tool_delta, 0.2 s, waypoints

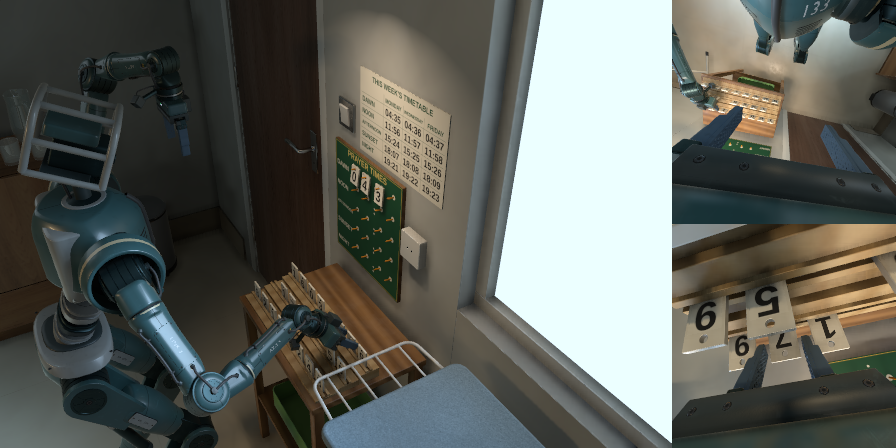R 13 1173 1203, 63 70 34, -48 0 88, 48. L -415 665 1398, 0 100 0, -50 0 86, 110. Camera 1930, -1 55 83, 100 2 0

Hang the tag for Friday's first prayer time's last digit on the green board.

R503500502500500500500 L500500500
